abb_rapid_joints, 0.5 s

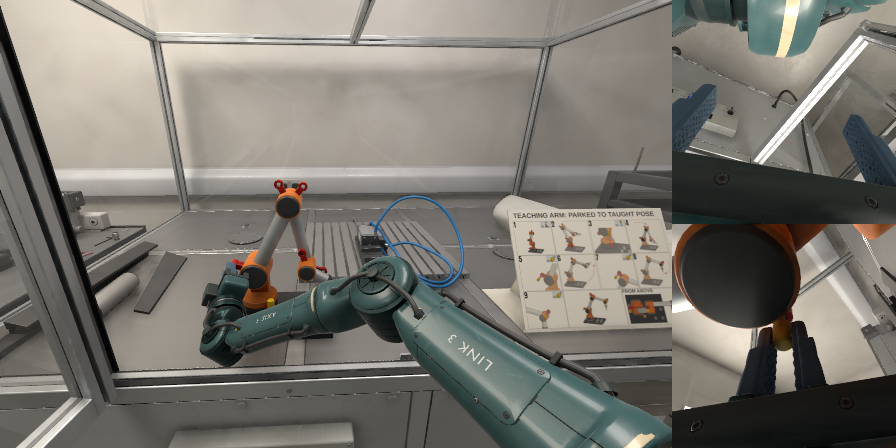R joints 91 3 -124 61 -3 -68 62, 740 -49 150, 98 -12 13, 17 43 -89, 15. L joints 17 141 49 112 -15 113 -133, 152 209 419, 1 11 -99, 11 99 11, 110. Torso joints 342. Base. Head -24 19. Camera 114 -39 463, 86 -39 -32, -41 -91 0
T_ROB_R: MoveAbsJ [90.8,2.6,-123.9,60.9,-3.4,-68.3,61.7], vmax, fine, tool0;
T_ROB_R: g_MoveTo 14.6;
T_ROB_L: MoveAbsJ [17.4,141.1,48.7,112.1,-15.2,113.4,-133.1], vmax, fine, tool0;
T_ROB_L: g_MoveTo 110.0;
Set_torso [342.2];
Set_base [0.0,0.0,0.0];
Set_head [-24.4,18.9];

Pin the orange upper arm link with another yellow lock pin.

T_ROB_R: MoveAbsJ [90.2,2.2,-123.7,57.6,-3.8,-65.7,61.9], vmax, fine, tool0;
T_ROB_R: g_MoveTo 0.0;
Set_base [-0.1,0.0,0.0];
